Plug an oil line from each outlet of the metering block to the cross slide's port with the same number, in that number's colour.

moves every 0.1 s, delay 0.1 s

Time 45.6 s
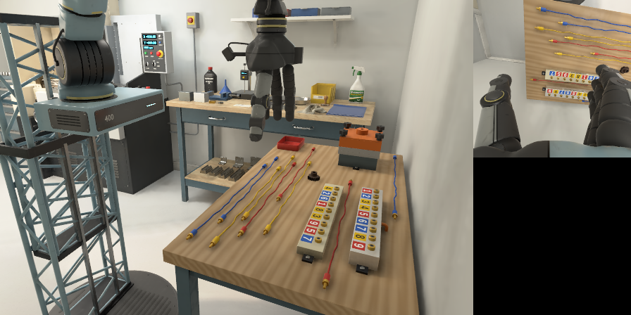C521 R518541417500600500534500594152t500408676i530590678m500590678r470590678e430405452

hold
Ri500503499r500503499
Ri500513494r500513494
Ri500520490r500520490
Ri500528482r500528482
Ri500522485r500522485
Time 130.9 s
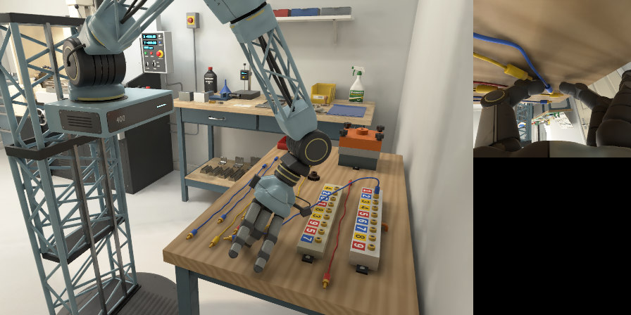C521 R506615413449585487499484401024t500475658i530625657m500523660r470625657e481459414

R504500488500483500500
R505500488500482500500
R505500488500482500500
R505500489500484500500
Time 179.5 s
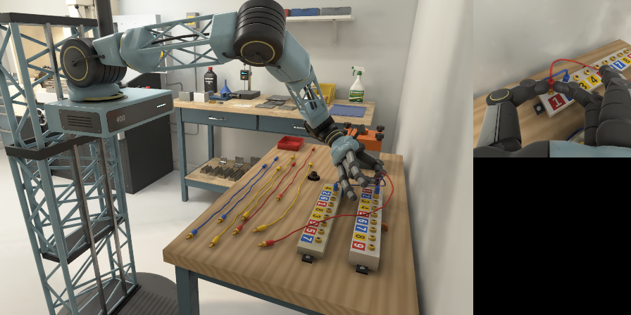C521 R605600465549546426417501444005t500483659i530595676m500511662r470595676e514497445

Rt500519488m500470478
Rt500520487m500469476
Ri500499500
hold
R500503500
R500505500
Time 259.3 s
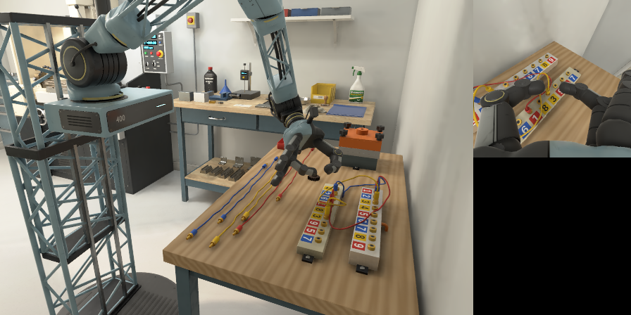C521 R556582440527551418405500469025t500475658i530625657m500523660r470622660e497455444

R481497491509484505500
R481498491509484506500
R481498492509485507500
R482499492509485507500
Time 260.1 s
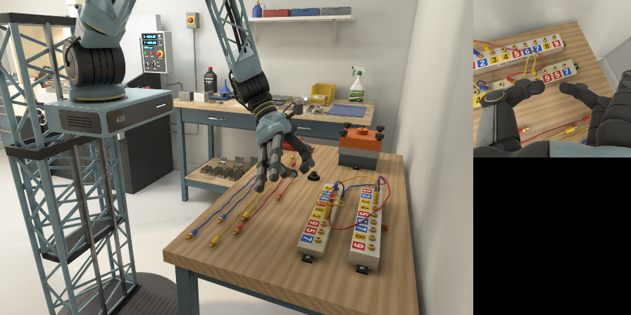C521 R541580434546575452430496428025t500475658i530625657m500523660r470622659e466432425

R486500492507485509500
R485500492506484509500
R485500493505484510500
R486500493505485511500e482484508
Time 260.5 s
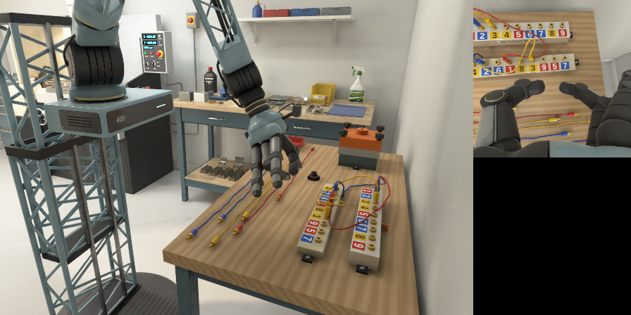C521 R533581431544585471453494412025t500475658i530625657m500523660r470622659e451422424

R487500493504485511500e487486511
R489500494503487509500
R490500495502489508500
R491500496502490508500
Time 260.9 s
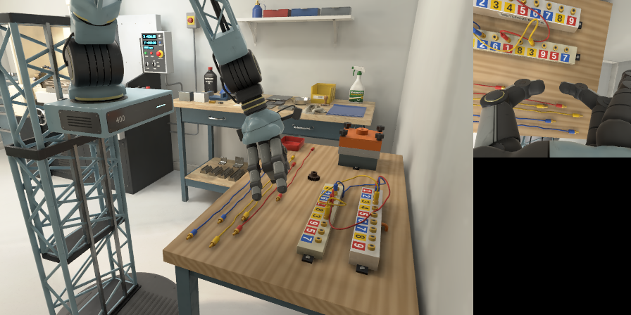C521 R529581429537591482470493405025t500475658i530625657m500523660r470622659e447418428

R493500497501491507500
R494500497500492505500
R493501497500492505500
R493501496501492506500
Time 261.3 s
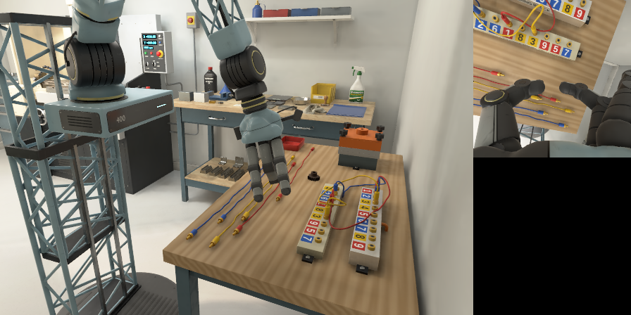C521 R525581427530595488485492401025t500475658i530625657m500523660r470622659e448414435

R491502496501491508500
R490502496500488509500
R489502496499486509500
R487502496499485510500
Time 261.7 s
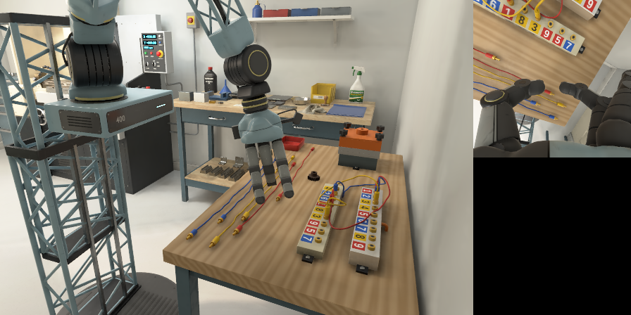C521 R522581426521597491500491400025t500475658i530625657m500523660r470622659e443417426

R487502495499485511500
R487502494498484511500
R486503494497484510500
R487503495496485510500
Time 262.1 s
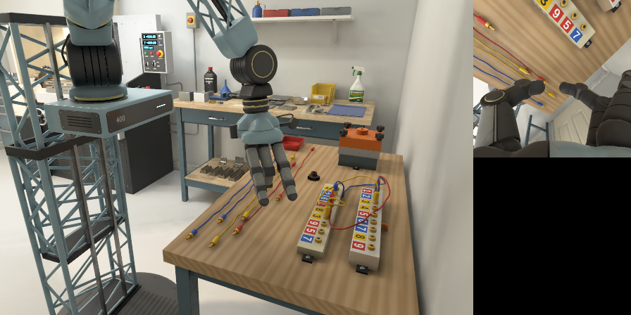C521 R515582423507599491527490404025t500475658i530625657m500523660r470622659e439423415

R486504495495485510500
R486504495495485510500
R486505495494485509500
R485505495493485509500
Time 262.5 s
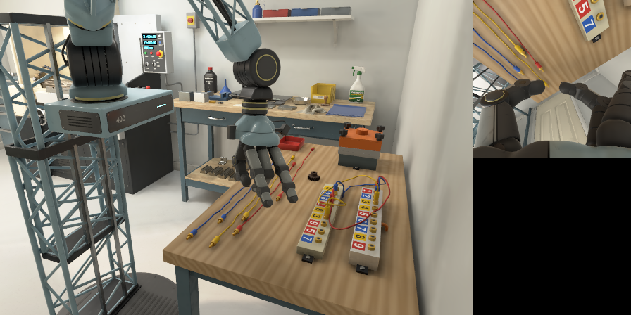C521 R508584420495599484550488414025t500475658i530625657m500523660r470622659e442425414

R485506494492484509500
R484507494492485508500
R483509495492485508500
R483510495491485507500
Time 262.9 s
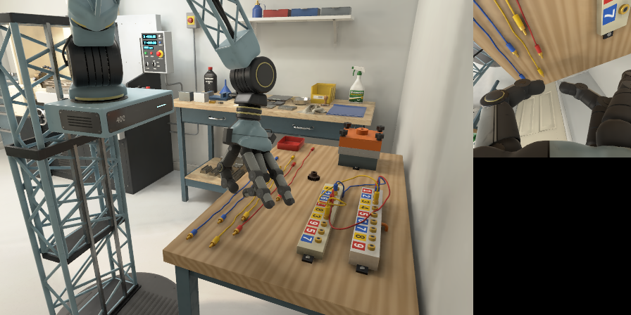C521 R502587418489596473567487427025t500475658i530625657m500523660r470622659e446425416

R483511495491485506500
R481513494490485506500
R481516494490486506500
R483519495491487504500
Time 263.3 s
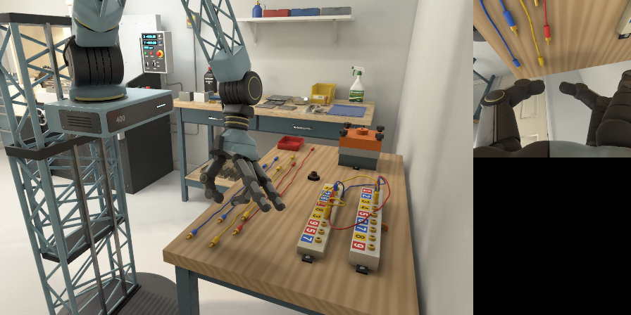C521 R493593415489589455585485449025t500475658i530625657m500523660r470622659e456429419

R487519496493489503500
R491517498496493502500
R495512498497497501500
R498506499
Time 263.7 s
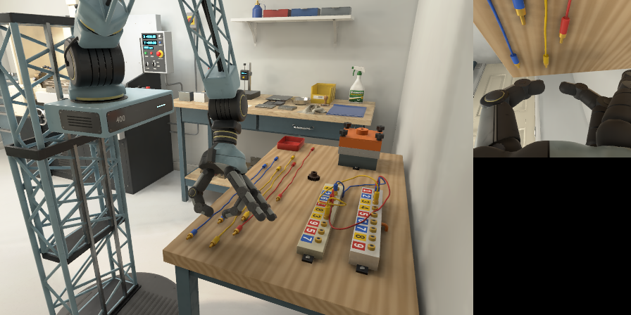C521 R489600413492585448590484460025t500475658i530625657m500523660r470622659e463435418

R499502500
hold
hold
hold
R500505501
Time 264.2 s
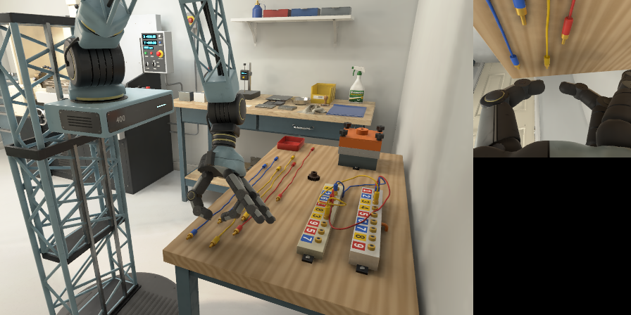C521 R489601413492585447590484460025t500475658i530625657m500523660r470622659e463436418

R500511501500501500500
R500515501
R500516501500502500500
R499517502e509518490
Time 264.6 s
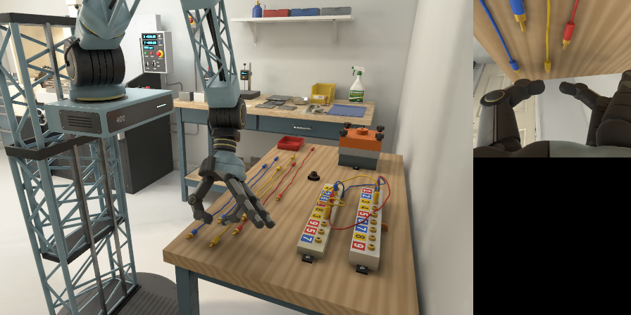C521 R489605413491585447590484460025t500475658i530625657m500523660r470622659e466440416

R500517501500501500500
R500515500
R500513500
R500511501
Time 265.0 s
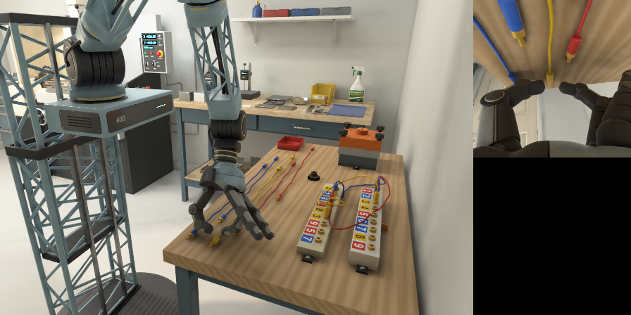C521 R489613414490585448589485458025t500475658i530625657m500523660r470622659e471448412

R500509500
R500506500
R499504500
hold
